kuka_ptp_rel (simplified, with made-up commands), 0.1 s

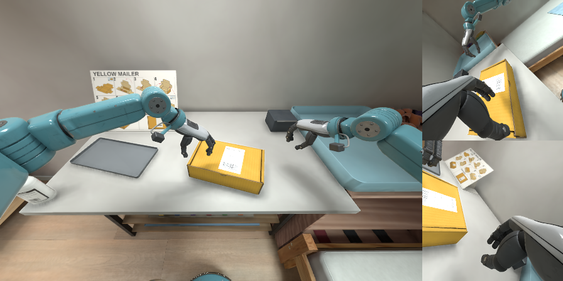R joints 43 64 -31 107 69 -58 6, 528 -319 1060, 17 8 -98, 89 42 19, 24, tips 15 27 124, 21 67 126, 4 66 125. L joints 89 32 -83 96 93 -62 -15, 476 49 1059, -1 6 -100, -23 97 6, 66, tips 16 -6 124, 22 -87 125, 4 -88 125. Torso joints 365. Base. Head 0 42. Camera 133 0 1428, 74 0 -67, 0 -100 0

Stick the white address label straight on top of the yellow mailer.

R: PTP_REL {A1 0.00, A2 -0.01, A3 0.00, A4 -0.05, A5 0.02, A6 0.01, A7 -0.04}
R: GRIP(24.2)
L: PTP_REL {A1 -0.77, A2 3.93, A3 1.42, A4 1.01, A5 1.55, A6 -0.25, A7 -2.19}
L: GRIP(66.4)
